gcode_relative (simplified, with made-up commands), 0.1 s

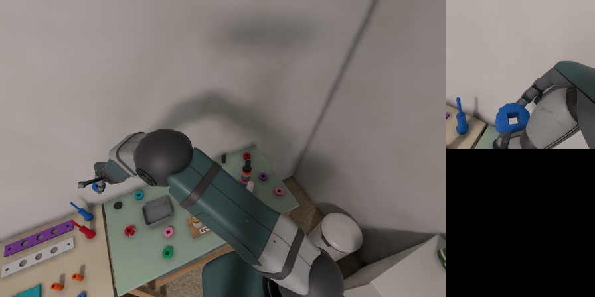R 476 578 321, -16 44 -88, 94 33 0, 26, tips 16 18 125, 15 73 125, 6 45 63. Base. Camera 15 165 1047, 62 -8 -78, -12 -99 0

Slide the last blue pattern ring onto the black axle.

G91 G1 X0.0 Y-22.6 Z-2.0 A0.1 B0.1 C-1.0 S10.8
